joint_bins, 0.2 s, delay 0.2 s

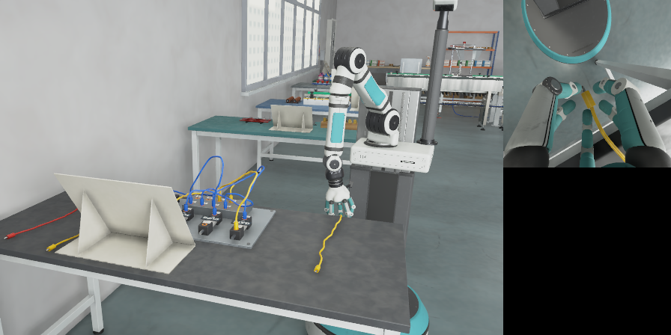R joints 29 36 141 34 14 -76, 306 -95 783, -7 19 -98, 97 25 -2, 41, tips 0 -28 147, 27 -9 147, 17 23 146, -16 23 147, -27 -9 147. Torso joints 704. Base. Camera 1965 275 1499, -86 -41 -29, -43 90 1

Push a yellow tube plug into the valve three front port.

128 128 128 129 128 127 66 128 128 128 128 128 128 128 128 128 128 128 128 128 128 128 128 128 128 128
